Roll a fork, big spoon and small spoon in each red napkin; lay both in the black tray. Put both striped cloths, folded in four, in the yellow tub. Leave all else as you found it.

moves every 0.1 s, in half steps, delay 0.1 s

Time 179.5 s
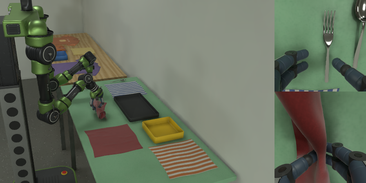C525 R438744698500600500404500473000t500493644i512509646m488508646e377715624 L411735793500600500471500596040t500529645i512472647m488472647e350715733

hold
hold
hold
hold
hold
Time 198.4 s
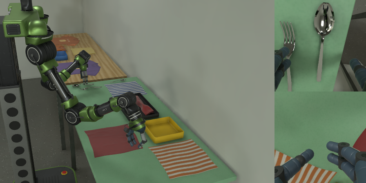C525 R506717558500600500423500564021t500480645i512519647m488519647e422701602 L396739811500600500459500591114t500567648i512434649m488436649e349715736

hold
hold
L498502500t500492500i500508500m500509500
L498504500t500488500i500512500m500512500
L498506500t500489500i500511500m500511500
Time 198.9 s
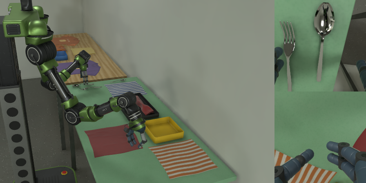C525 R506717558500600500423500564021t500480645i512519647m488519647e422701602 L396739811500600500459500591121t500570646i512432647m488432647e349715736

Lt500490499i500510499m500511499
L498504500t500490500i500511500m500511500
Lt500489500i500511500m500511500
Lt500489500i500512500m500512499
Lt500489498i500511496m500512495
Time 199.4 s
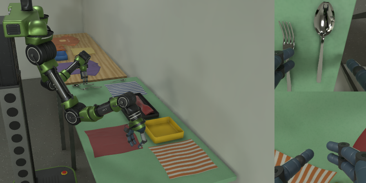C525 R506717558500600500423500564021t500480645i512519647m488519647e422701602 L396740811500600500459500591086t500553646i512450647m488450647e349715735

Lt500489493i500512490m500512489
Lt500488487i500513485m500513486
Lt500488486i500511488m500511489
Lt500489490i500510493m500510494
Lt500489495i500510498m500509498
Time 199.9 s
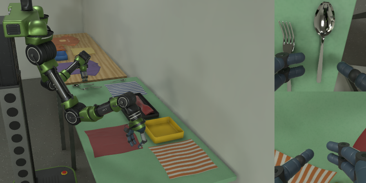C525 R506717558500600500423500564021t500480645i512519647m488519647e422701602 L396740811500600500459500591046t500533632i512470632m488470632e349715735

Lt500490499i500512500m500512500
Lt500496500i500501500m500501500
L496502500500498502500t500496499i500503499m500503499
L496506500499498504500t500495500i500504500m500504500
L494510501497498508500i500505500
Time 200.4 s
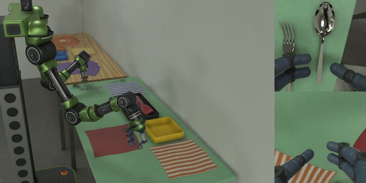C525 R506717558500600500423500564021t500480645i512519647m488519647e422701602 L396740811499600500459500591027t500523629i512479630m488479630e349715735

L492514501495498511500t500499500i500501500m500501500
L492516501493498511500t500495498i500504499m500504499
L492520499494498513500t500499500i500501500m500501500
L492522499494500513500t500497499i500503499m500503499
L492524499495500511500t500500501i500500501m500499500
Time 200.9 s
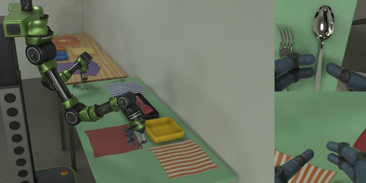C525 R506717558500600500423500564021t500480645i512519647m488519647e422701602 L395743811492600497458500591016t500517629i512484630m488484630e350715737

L494526501495500509500
L496526500t500501501
L496526500499500504500
L498522500498500502500
L498520500i500500499
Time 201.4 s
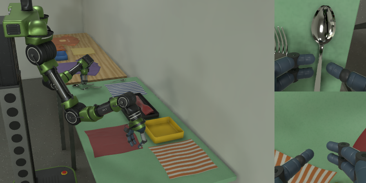C525 R506717558500600500423500564021t500480645i512519647m488519647e422701602 L394748811487599494458500591017t500518629i512484631m488483630e351714738

L498516500
L498514500
hold
hold
hold
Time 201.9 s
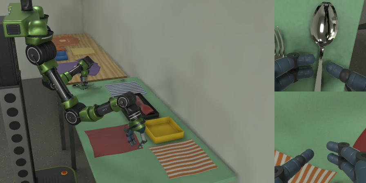C525 R506717558500600500423500564021t500480645i512519647m488519647e422701602 L394751811486599494458500591017t500518629i512484630m488483630e351714737

hold
Lt500495500i500505500m500505500
hold
Lt500495500
Lt500495500i500505500m500505500
Lt500495500i500505500m500505500
Lt500495500i500505500m500505500
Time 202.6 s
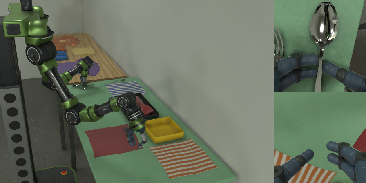C525 R506717558500600500423500564021t500480645i512519647m488519647e422701602 L394751811486599494458500591006t500512630i512489630m488488630e351714737

Lt500499499i500500499m500500499
Lt500497498i500501499m500501499
Lt500495496i500503498m500503498
Li500504498m500504498
Lt500495497m500505498
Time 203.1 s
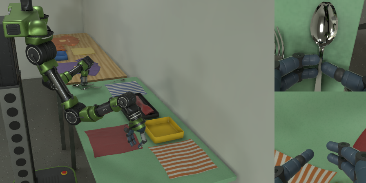C525 R506717558500600500423500564021t500480645i512519647m488519647e422701602 L394751811486599494458500591002t500509629i512491630m488490630e351714737

Lt500498499i500502499m500503499
Lt500499500i500502499
R498496502
hold
hold
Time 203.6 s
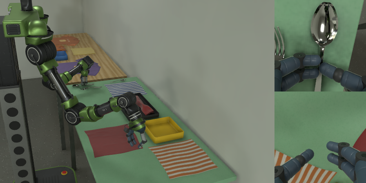C525 R506717558500600500423500564021t500480645i512519647m488519647e422701602 L394751811486599494458500591000t500507627i512492630m488491630e351714737

hold
L496502500
hold
L496500500
R496498500
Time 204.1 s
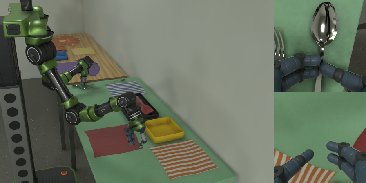C525 R506717558500600500423500564021t500480645i512519647m488519647e423701602 L394751811486599494458500591000t500507628i512492630m488491630e351714737

L498498500
hold
hold
L498498500t500498499
L498496500i500502499
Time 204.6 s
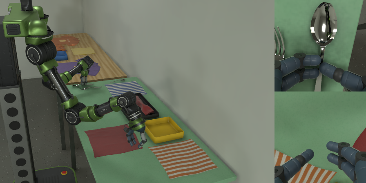C525 R505717558500600500423500564021t500480645i512519647m488519647e422701602 L394751811486599494458500591000t500507628i512492630m488492630e351714737

Lt500498499m500502499
L498496500t500497499m500503499
L498496500i500503499
L498494500
L498494500t500496498m500503498
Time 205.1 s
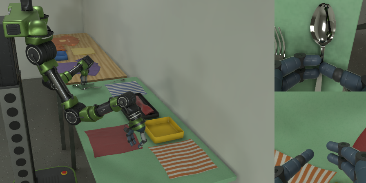C525 R505717558500600500423500564021t500480645i512519647m488519647e422701602 L394750811486599494458500591000t500507628i512493630m488492630e351714737

L498494500
L498494500i500504498
L498492500
L498490500
L498488500
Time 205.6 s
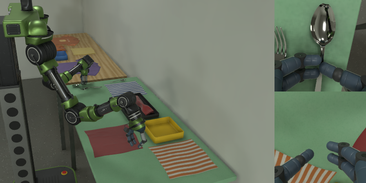C525 R505717558500600500423500564021t500480645i512519647m488519647e422701602 L394749811486599494458500591000t500507628i512493630m488492630e351714738

L498486500
L498486500
L498486500
L498488502
L498490502
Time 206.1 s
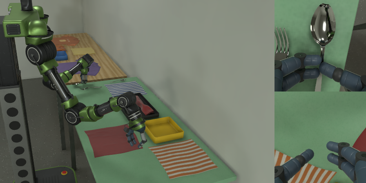C525 R505717558500600500423500564021t500480645i512519647m488519647e422701602 L394746811486599494458500591000t500507628i512493630m488492630e352714738

hold
hold
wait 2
L501492496500502502500
L505484491500504502500
L509476489500506502500
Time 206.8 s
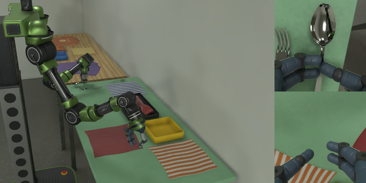C525 R505717558500600500423500564021t500480645i512519647m488519647e422701602 L394745811486599494458500591000t500507628i512493630m488492630e352714738

L510470487500508500500
L512470486500510500500
L510474487
L507482491498506500500
hold
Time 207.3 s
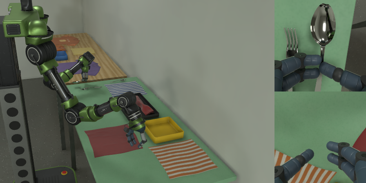C525 R505717558500600500423500564021t500480645i512519647m488519647e422701602 L396740808485599495463499593000t500507628i512493630m488492630e353714738

hold
L498498500
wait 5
L496500502
hold
hold
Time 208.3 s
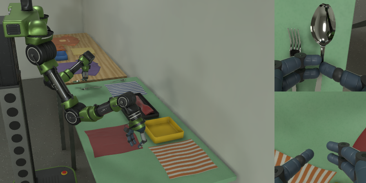C525 R505717558500600500423500564021t500480645i512519647m488519647e422701602 L397739808485599494464500593000t500507628i512493630m488492630e353714739

L498500500
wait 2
B502496500
B508485500
B517472500
B522462500
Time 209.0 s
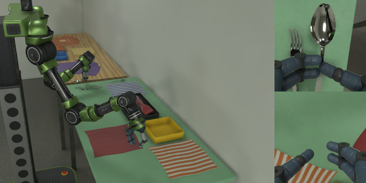C525 R506716557500600499423500564021t500480645i512519647m488519647e424701600 L398740807485599494464501593000t500507628i512493630m488492630e355714737

L509494491502500502500 B522462500
B517470500
B509485500
L485502510
hold
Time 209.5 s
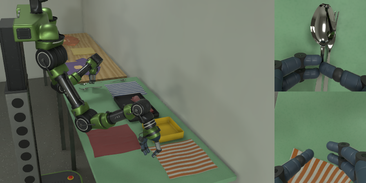C525 R523719542499600500423499564021t500480645i512519647m488519647e438701588 L414739793484599495464499593000t500507628i512493630m488492630e368714725

hold
hold
hold
hold
hold
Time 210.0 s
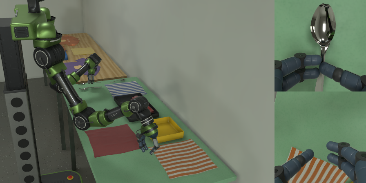C525 R520717545500600499423500564021t500480645i512519647m488519647e437701589 L411739795485599494464500593000t500507628i512493630m488492630e368714725

hold
hold
hold
hold
hold
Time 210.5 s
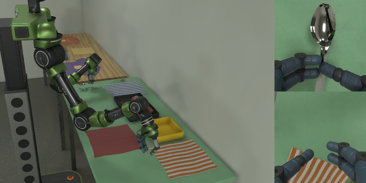C525 R520717545500600500423500564021t500480645i512519647m488519647e437701588 L411739795485599494464500593000t500507628i512493630m488492630e368714725

L510496481500508500500
L519496461500516500500
L527494444500522500500
L533494438500526500500
L534492433500526500500
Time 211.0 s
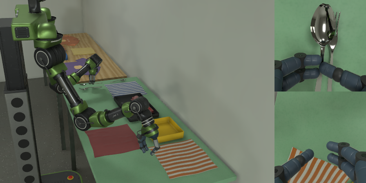C525 R520717544500600500423500564021t500480645i512519647m488519647e437701588 L414739790484599496470499595000t500507628i512493630m488492630e367714723

L536492431500528498500
L537492427498528498500
L539494423498530498500
L540494418498532500500
L544494414500532500500
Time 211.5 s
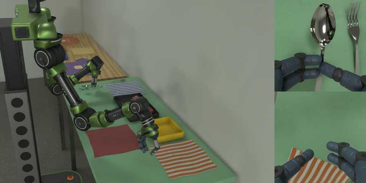C525 R521717544500600500423500564021t500480645i512519647m488519647e437701588 L422737776484599499488499599000t500507628i512493630m488492630e364715719

L545494408498534500500
L547492404498534498500
L550492397498536498500
L551494393498536498500
L552494387498536498500
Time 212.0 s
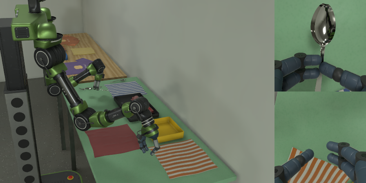C525 R521717544500600500423500564021t500480645i512519647m488519647e437701588 L431736758484599502512499599000t500507628i512493630m488492630e362715716

L554496382498536498500
L557496378498536500500
L559496374498536500500
L560498370498536500500
L558498366498536498500
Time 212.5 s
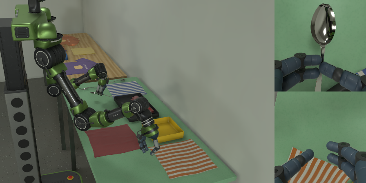C525 R521717544500600500423500564021t500480645i512519647m488519647e437701588 L442735735485599506536500593000t500507628i512493630m488493630e365715715

L557500362498534498500
L553500358498534498500
L551500357498532500500
L549500355498532500500
L547502355498530500500
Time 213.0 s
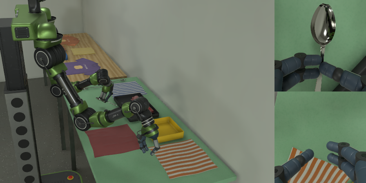C525 R521717544500600500423500564021t500480645i512519647m488519647e437701588 L453736707487599510557500582000t500507628i512493630m488493630e374714710

L543502356498530498500
L539502358498528498500
L537502362498526498500
L534502367498524500500
L533504373498524500500
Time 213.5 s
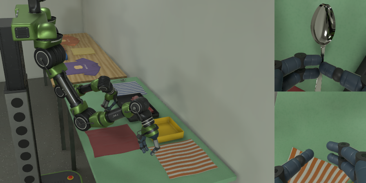C525 R521717544500600500423500564021t500480645i512519647m488519647e437701588 L462736679489599512572500569000t500507628i512493630m488493630e384710700

L529504379498522500500
L528504384498522498500
L527504392498518498500
L525504396500518498500
L522506405500516500500
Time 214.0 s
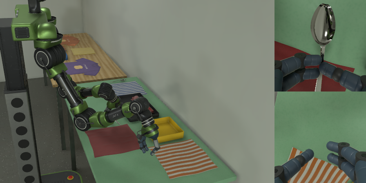C525 R521717544500600500423500564021t500480645i512519647m488519647e437701589 L468738655491599513582500557000t500507628i512493630m488493630e392704688

L521508409498516498500
L520514417498514500500
L518520421498514498500
L515526426498512498500
L513530428500512498500
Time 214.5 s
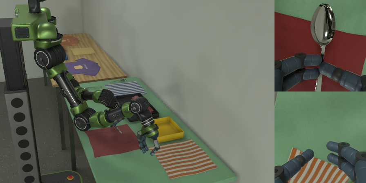C525 R521717544500600500423500564021t500480645i512519646m488519647e437701589 L473740637492599514587500549000t500507628i512493630m488493630e398697678

L511532430500512500500
L512530436500510500500
L507520455498508500500
L503510475498504498500
hold
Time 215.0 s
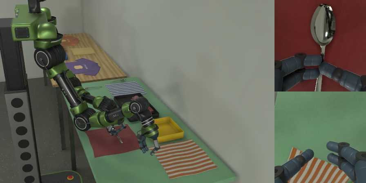C525 R521717544500600500423500564021t500480645i512519647m488519647e437701589 L476746623493599515591500542000t500507628i512493630m488493630e402690669

hold
hold
hold
L498500502
L498504502
L498508502
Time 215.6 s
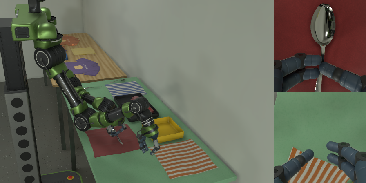C525 R521717544500600500423500564021t500480645i512519647m488519647e437701589 L476747622494599514591500541000t500507628i512493630m488493630e402690669

L496510502
L496510502
L496508502
L496508502
L496508500
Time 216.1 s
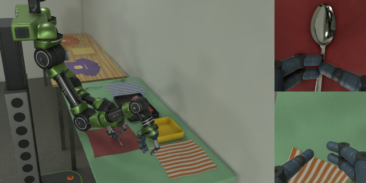C525 R521717544500600500423500564021t500480645i512519647m488519647e437701589 L476749622493599514591500541000t500507628i512493630m488493630e402690669

L496508500
hold
hold
hold
hold
